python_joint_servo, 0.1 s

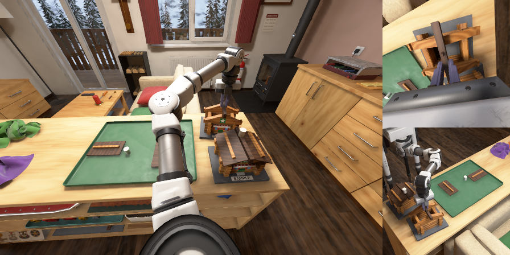R joints -17 105 82 66 79 104 -44, 826 -181 175, 0 1 -100, -12 -99 0, 13. Torso joints 531. Base. Camera 254 -1 529, 74 -1 -67, -2 -100 0
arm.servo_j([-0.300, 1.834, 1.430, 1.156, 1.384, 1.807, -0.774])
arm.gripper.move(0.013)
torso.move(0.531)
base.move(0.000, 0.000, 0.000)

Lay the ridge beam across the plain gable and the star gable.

arm.servo_j([-0.315, 1.821, 1.430, 1.180, 1.385, 1.791, -0.782])
arm.gripper.move(0.008)
